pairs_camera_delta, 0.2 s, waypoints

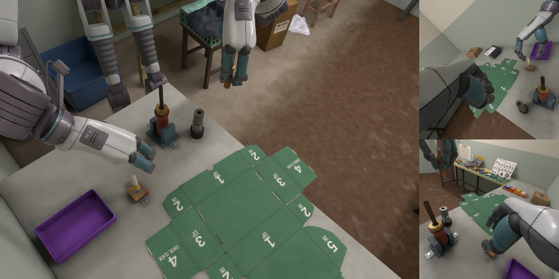R -171 33 615, 11 29 95, 91 35 -22, 40, tips 22 27 153, 30 88 155, 5 88 154. L 41 -154 629, -10 59 80, -12 -81 58, 3, tips 21 -45 153, 30 -66 154, 5 -70 154. Base. Camera 1491, 11 -55 -83

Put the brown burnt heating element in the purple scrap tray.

R: position x=+4 y=-19 z=+7 rotation rx=+8.8 ry=+4.8 rz=-0.2 grip=+1 thumb thumb_x=+0 thumb_y=+0 thumb_z=+0 index index_x=+0 index_y=+0 index_z=+0 middle middle_x=+0 middle_y=+0 middle_z=+0 | L: position x=+0 y=+0 z=+0 grip=-3 thumb thumb_x=-1 thumb_y=-9 thumb_z=-3 index index_x=-1 index_y=+3 index_z=-1 middle middle_x=+1 middle_y=+7 middle_z=-3 | base forward=+0 left=+0 turn_left=+0.0
